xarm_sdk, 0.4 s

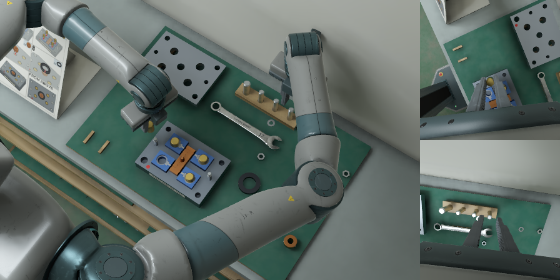R 724 -223 112, 0 0 -100, -1 -100 0, 32. L 470 32 144, 4 18 -98, 96 -26 -1, 19. Base. Camera -10 -527 1658, 32 25 -92, 57 -82 -3
right.set_servo_cartesian([724.3, -223.2, 111.6, 180.0, 0.1, -0.5])
right.set_gripper_position(214)
left.set_servo_cartesian([469.6, 31.5, 144.2, -179.6, -10.6, 74.7])
left.set_gripper_position(128)
base.move(0.0, 0.0, 0.0)

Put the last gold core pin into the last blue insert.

right.set_servo_cartesian([724.3, -223.6, 111.5, 180.0, 0.0, -0.5])
left.set_servo_cartesian([436.8, -20.6, 98.1, -179.6, -10.3, 74.7])
left.set_gripper_position(69)
base.move(0.1, 0.0, 0.0)
